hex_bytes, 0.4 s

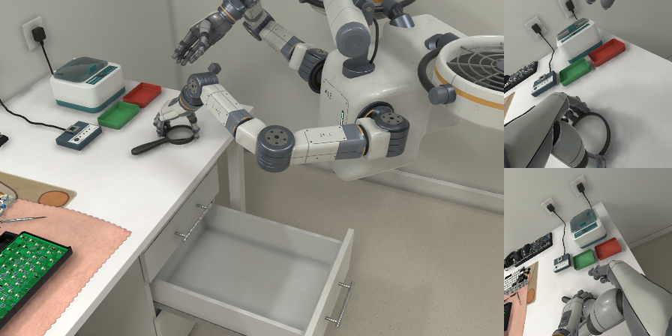R -179 603 1261, -42 50 -76, -64 42 64, 96, tips 15 -12 123, 21 106 124, 4 106 125, -13 107 122, -28 104 102. L -212 799 1192, 5 99 15, 92 2 -38, 76, tips 15 -1 124, 21 -91 125, 4 -93 125, -13 -89 122, -27 -88 109. Camera 1253, -1 62 79, 100 2 0

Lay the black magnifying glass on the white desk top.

8008008008008008000008008008008008008008008008008008008008008008007FB8048108008008003EA7FAA0383280A6DA80D8017578057FA7B38018007F47F8
